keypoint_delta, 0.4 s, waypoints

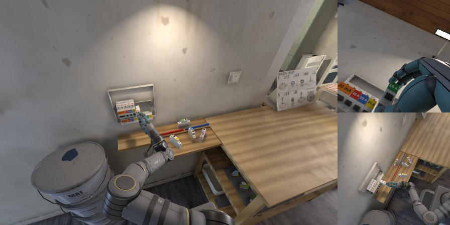R -144 457 516, -66 -8 74, 3 -100 -8, 40, tips 14 14 105, 18 67 105, 3 67 105. Base. Head -17 38. Camera 1526, 0 62 78, 100 0 0

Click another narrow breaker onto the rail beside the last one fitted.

R492500517503487500501516502t500512498i500493499m500494499 B500500500 E501500
